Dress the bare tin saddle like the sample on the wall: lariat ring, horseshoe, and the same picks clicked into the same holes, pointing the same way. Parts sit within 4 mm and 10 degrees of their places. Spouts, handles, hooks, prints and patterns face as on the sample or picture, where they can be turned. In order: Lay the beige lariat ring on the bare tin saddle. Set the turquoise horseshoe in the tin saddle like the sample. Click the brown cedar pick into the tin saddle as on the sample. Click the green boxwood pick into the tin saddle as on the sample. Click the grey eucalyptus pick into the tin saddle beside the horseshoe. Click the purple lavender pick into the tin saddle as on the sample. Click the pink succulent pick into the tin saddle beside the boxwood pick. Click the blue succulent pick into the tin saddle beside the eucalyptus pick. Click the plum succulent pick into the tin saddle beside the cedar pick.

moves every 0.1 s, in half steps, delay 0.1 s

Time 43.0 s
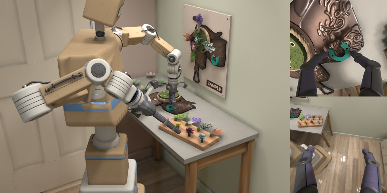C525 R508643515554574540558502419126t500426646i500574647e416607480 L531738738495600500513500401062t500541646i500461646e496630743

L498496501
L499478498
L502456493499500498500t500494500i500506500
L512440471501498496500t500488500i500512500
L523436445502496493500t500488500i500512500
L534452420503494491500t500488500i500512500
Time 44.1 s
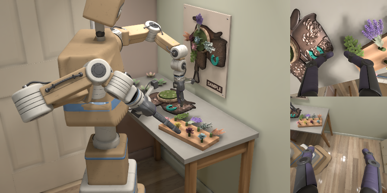C525 R508643514554574540558502418126t500426646i500574647e416607480 L544724712507600504519503402026t500522645i500479645e504625737

L545498396504492484500t500497499i500504499
L547498395504494484500t500504501i500496502
L546498398502494487500t500508503
L546498398502494487500
L545498396502494485500i500497501
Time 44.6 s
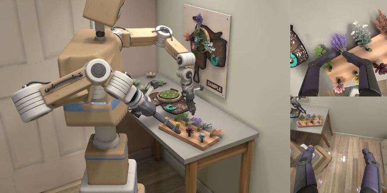C525 R508643514554574540558502418126t500426646i500574647e416607480 L556724684519598508525503403019t500519645i500483646e518627718

L546498398502494485500
L545496400502492485500
L543496403504494484500
L537498415502494487500
L529498432501496489500
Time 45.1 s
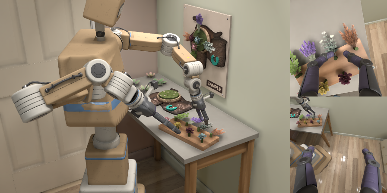C525 R508643514554574540558502418126t500426646i500574647e416607481 L569724657530595511532501405023t500520646i500480646e526631691

L519496454500498492500
L514496471500498494500
L507498487
hold
hold
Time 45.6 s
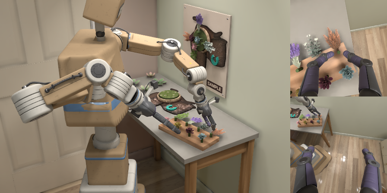C525 R508643514554574540558502419126t500426646i500574647e416607480 L575724645535593513535500406023t500520646i500480646e525633677

hold
hold
hold
L497498505
hold
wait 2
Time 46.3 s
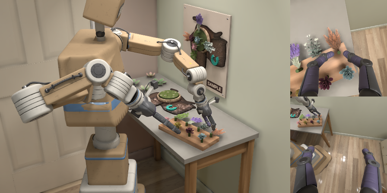C525 R508643514554574540558502419126t500426646i500574647e416607480 L575724646535593513534500406023t500520646i500480646e525633677

L498516501
L498534501500502500500
L496542501
L498536501
L496530501
L498520501
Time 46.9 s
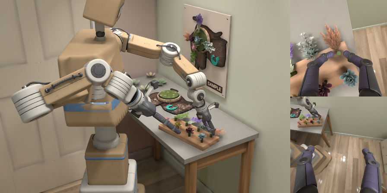C525 R508643514554574540558502418126t500426646i500574647e416607480 L574732646535593513534500406023t500520646i500480646e524638675

L499510503
hold
hold
Lt500495500i500505500
hold
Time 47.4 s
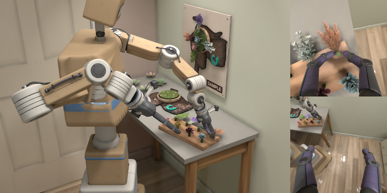C525 R508643514554574540558502419126t500426646i500574647e416607480 L575735646535593513534500406023t500520646i500480646e523640674

Lt500495500
Lt500495500i500505500
Lt500495500i500505500
Lt500495500i500505500
Lt500498499i500503499
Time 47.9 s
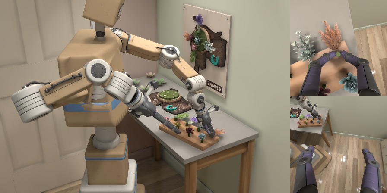C525 R508643514554574540558502419126t500426646i500574647e416607480 L575735646535593513534500406010t500513646i500486647e523640674

Lt500494497i500510496
Lt500490495i500516492
Lt500488495i500518492
Lt500488495
hold
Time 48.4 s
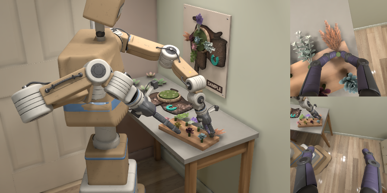C525 R508643514554574540558502419126t500426646i500574647e416607480 L575735646535593513534500406007t500512646i500488646e523640674

hold
L496478501
L497458503
L497438509500498500500
L490430522498494501500
L480436552497484503500
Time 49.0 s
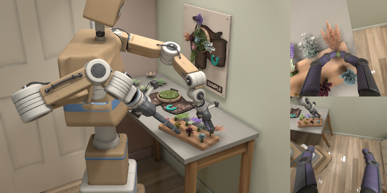C525 R508643514554574540558502419126t500426646i500574647e416607480 L574728646535593513534500406006t500511646i500488646e525636677

L468452581495474506500
L462470600496470508500
L459486605498468507500e494474575
L460494607498466507500e490468570
L458498609498466507500e486470569
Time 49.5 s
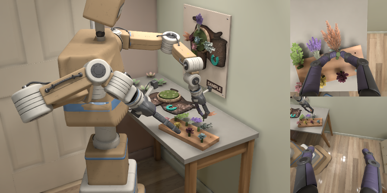C525 R508643514554574540558502419126t500426646i500574647e416607480 L567718666529594516553499415006t500511646i500488646e525628696

L456500610498466507500e480482571
L458500607500466506500e474496571
L460498607502466506500e469500570
L459498605501466504500e468498564
L458498607501466504500e462498566
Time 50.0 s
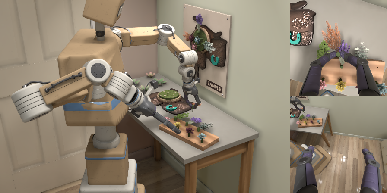C525 R508643514554574540558502419126t500426646i500574647e416606480 L557718694519596523576501435005t500511646i500488646e520623716

L459498605501466504500e462494560
L458498607503466503500
L460498607505468503500
L460498607504468501500
L459498605504466501500
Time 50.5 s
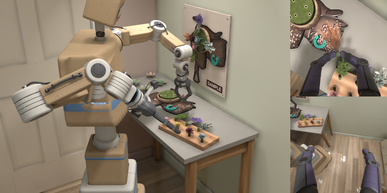C525 R508643514554574540558502419126t500426646i500574647e416607480 L546718722508595529592504461005t500511646i500488646e509622732

L459498605506466500500
L460498607507466502500
L459498605509468501500
L459498605508468500500
L458498603508468500500
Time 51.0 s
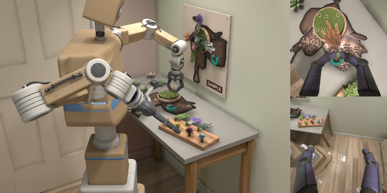C525 R508643514554574540558502419126t500426646i500574647e416607480 L536718749498594534599506490005t500511646i500488646e497623743

L458500603510468499500
L460502602512468498500
L463504597511470496500
L467508583510476497500
L473512567508480498500
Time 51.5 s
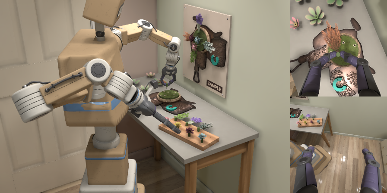C525 R508643515554574540558502419126t500426646i500574647e416607480 L526719776488591539598505519005t500511646i500488646e491625747

L483516541506488498500
L492516521504494499500
L496510508
hold
hold
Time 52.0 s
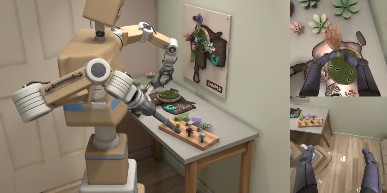C525 R508643515554574540558502419126t500426646i500574647e416607480 L522723787485590541595503530005t500511646i500488646e492628746

hold
hold
hold
L498496494
hold
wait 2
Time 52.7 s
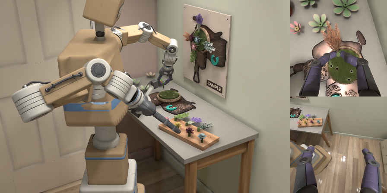C525 R508643515554574540558502419126t500426646i500574647e416607480 L522723786485590542596502529005t500511646i500488646e491628747

L497500499t500484492i500523488
L499504498t500481490i500528484
L500508500t500480490i500529484
L500508500
L500508500
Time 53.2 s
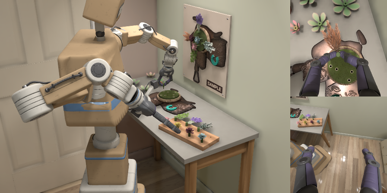C525 R508643515554574540558502419126t500426646i500574647e416607480 L522724786485590542596503529004t500510645i500489646e492629746

L500508500
L500510500
L500508500
L499508498
L497510499
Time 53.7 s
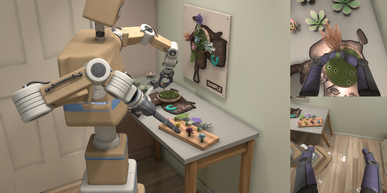C525 R508643515554574540558502419126t500426646i500574647e416607480 L523727786485590542596503529005t500511645i500488646e493631745

L497510499
L498508501
L497508499
L497510499
L499510498
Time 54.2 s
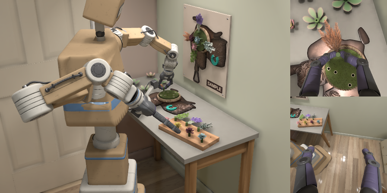C525 R508643515554574540558502419126t500426646i500574647e416607480 L522730786485590542596503529006t500511646i500488646e494633744

L499508498
L499508498
L497508499500500500500
L497508499
L497512499
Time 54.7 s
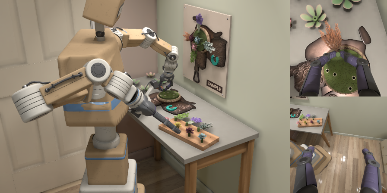C525 R508643514554574540558502419126t500426646i500574647e416607480 L522733786485590542595503530006t500511646i500488646e495635742

L497514499
L498498501
hold
hold
hold
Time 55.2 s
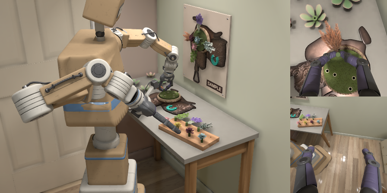C525 R508643514554574540558502419126t500426646i500574647e416607480 L523733786485590542596503529006t500511646i500488646e496635742

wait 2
L496496499
L496494499
hold
L498494501t500482491i500527486
Lt500488495i500518492
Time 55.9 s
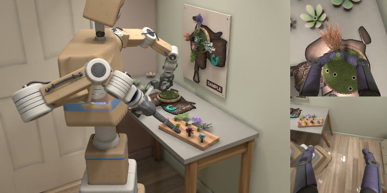C525 R508643515554574540558502419126t500426646i500574647e416607480 L522733786485590542596503529006t500511646i500488646e495634743

Lt500490495i500516493
Lt500488494i500519491
Lt500490495i500516493
Lt500496499i500506498
Lt500501500i500499500
Lt500503500i500497500
Lt500505500i500495500
Lt500508500i500492500
Lt500506500i500494500
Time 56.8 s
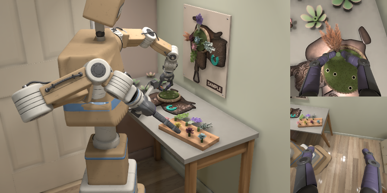C525 R508643515554574540558502419126t500426646i500574647e416607480 L522733786485590542596503529013t500515646i500485647e495634743

Li500497500
L497494499
L497478499
L500460492498502501500
L503454461493512504500
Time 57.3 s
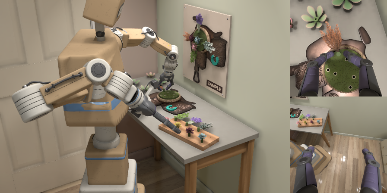C525 R508643515554574540558502419126t500426646i500574647e416607480 L522731786485590542596503529024t500521646i500480647e495633743

L507462429487522506500
L511474407483530507500
L511486400480532510500
L512494396480532510500
L510498396480532508500
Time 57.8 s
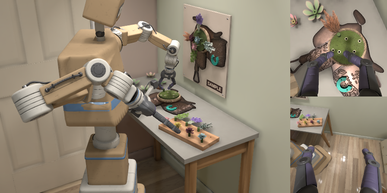C525 R508643515554574540558502418126t500426646i500574647e416607480 L525723768487593534599510509024t500521646i500480647e491626747

L509498395479534506500
L510498396481534506500
L512498396480534504500e526494484
L511498398482534503500
L510498396482536501500
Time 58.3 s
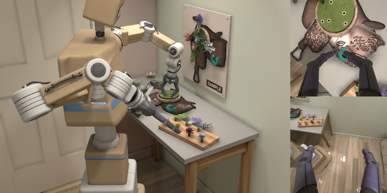C525 R508643515554574540558502419126t500426646i500574647e416607480 L528724741490597522596515477024t500521646i500480647e496626744

L510498396482536501500
L511498398482534501500
L511498400481534500500
L511498400483534499500
L510498405483532499500
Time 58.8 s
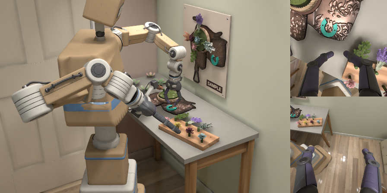C525 R508643514554574540558502419126t500426646i500574647e416607480 L531724714494599509584510446024t500521646i500480647e503626738

L510498415485530498500
L507498433489524497500
L504498453491516497500
L501498470493510498500
L500498487
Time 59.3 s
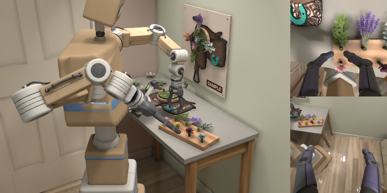C525 R508643514554574540558502419126t500426646i500574647e416607480 L534724693497600499568502427024t500521646i500480647e509628732

hold
hold
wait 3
L499498503
L499500504
hold
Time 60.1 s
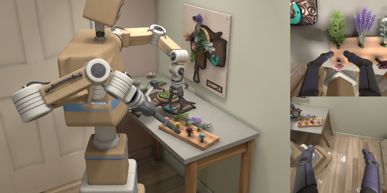C525 R508643514554574540558502419126t500426646i500574647e416607480 L534724691497600498567500426024t500521646i500480647e509628731

hold
hold
L496516499
L496534499499498498500
L498542501e505518490
L498536501
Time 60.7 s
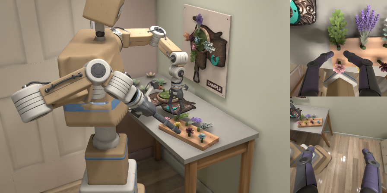C525 R508643514554574540558502419126t500426646i500574647e416607480 L534728692497600498567500426024t500521646i500480647e509631731

L498528501
L498522501500498500500
hold
L498502501
hold
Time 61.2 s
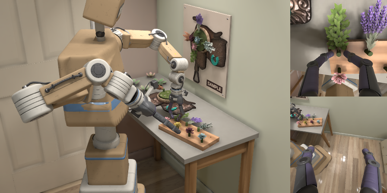C525 R508643514554574540558502419126t500426646i500574647e416607480 L534735692497600498568500427024t500521646i500480647e510634729

Lt500495500i500506500
hold
Lt500495500
Lt500495500i500506500
Lt500495500i500506500
Lt500495500i500506500
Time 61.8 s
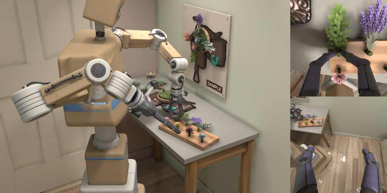C525 R508643514554574540558502419126t500426646i500574647e416607480 L534735692497600498568500427013t500515646i500485647e510634729

Lt500497499i500505498
Lt500495497i500509495
Lt500492495i500513493
Lt500493497i500510496
Lt500495498i500507497
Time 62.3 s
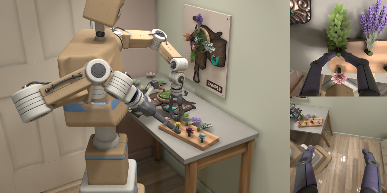C525 R508643514554574540558502419126t500426646i500574647e416607480 L534735692497600498568500427008t500513646i500488646e510634729

hold
hold
L498480501
L499458503
L498440507500494500500
L496436514500488500500
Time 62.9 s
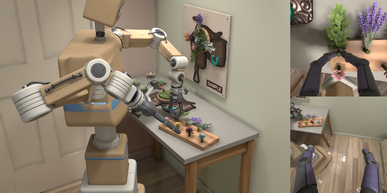C525 R508643514554574540558502419126t500426646i500574647e416607480 L534731692498600498568500427008t500513646i500488646e510632730

L491446526501476502500
L490460536503466501500t500493497i500509496
L490474541503462501500t500495498i500508497
L490484541501462502500i500506498
L491488540501462502500
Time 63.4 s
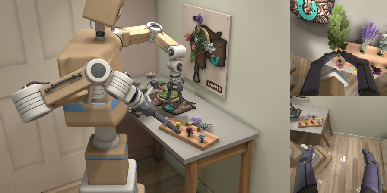C525 R508643514554574540558502419126t500426646i500574647e416607480 L532719699498600498583501444007t500513645i500488646e504625737

L490490543501460502500
L490494541503462501500i500507497
L490496541503462501500
L491498540502462499500
L490498541500462500500
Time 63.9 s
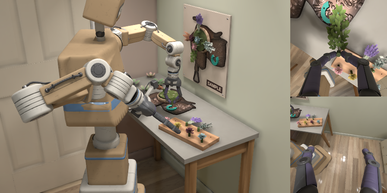C525 R508643514554574540558502419126t500426646i500574647e416607480 L530718709497600498597502476007t500513645i500488646e497625743

L490498541501462502500
L491498540503462501500
L491498540503462501500
L490498541502462499500
L490498541502462499500
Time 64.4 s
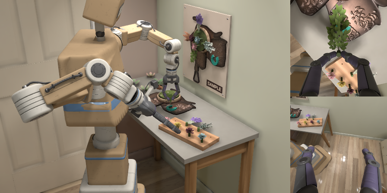C525 R508643514554574540558502419126t500426646i500574647e416607480 L528718720497600498599503511007t500513645i500488646e491625747

L490498541503462501500
L491496540501462502500
L491496538500462500500
L490498541502460499500
L490498541503462501500
